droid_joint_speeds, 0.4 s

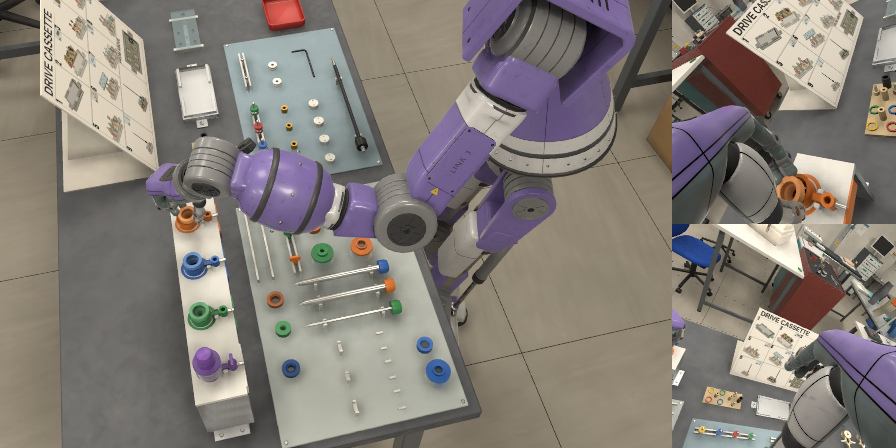R joints 120 24 -78 123 -100 102 -84, 355 3 480, 0 0 -100, 100 0 0, 96, tips 15 -12 123, 21 106 124, 4 106 125, -13 107 122. L joints 34 22 0 88 37 -79 -24, 524 265 161, 0 0 -100, -91 42 0, 24, tips 15 -20 125, 23 -59 125, 6 -60 125, -10 -43 56. Torso joints 532. Base. Camera 191 944 1141, 6 -57 -82, -99 -11 0

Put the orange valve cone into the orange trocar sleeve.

[0.00, 0.00, 0.00, 0.00, 0.00, 0.00, 0.00, 0.00, 0.000, 0.000, 0.000, 0.000, 0.000, 0.000, 0.000, 0.000, 0.000, 0.000, 0.000, 0.000, -0.08, -0.03, -0.09, 0.16, -0.22, 0.15, 0.04, 0.90, 0.000, 0.000, 0.000, 0.000, 0.000, 0.000, 0.000, 0.000, 0.000, 0.000, 0.000, 0.000, 0.000, 0.000, 0.000, 0.000]
